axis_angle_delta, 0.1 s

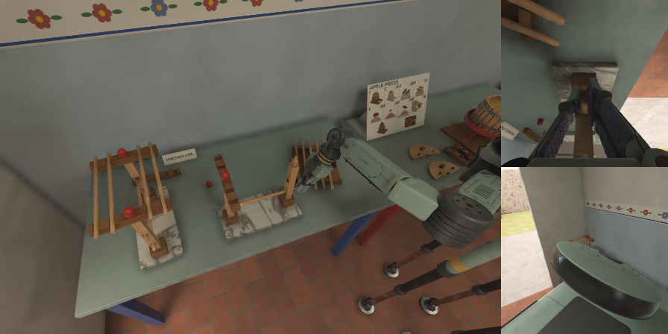R 653 344 853, 16 39 -90, -93 37 0, 11. Base. Camera 396 844 1590, 48 -43 -76, -66 -75 0

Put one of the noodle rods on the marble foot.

position: 0.2 0.4 0.1; rotation: 0.83 -0.25 -0.49 0.2; gripper: 0.0
base: 0.0 0.0 0.0
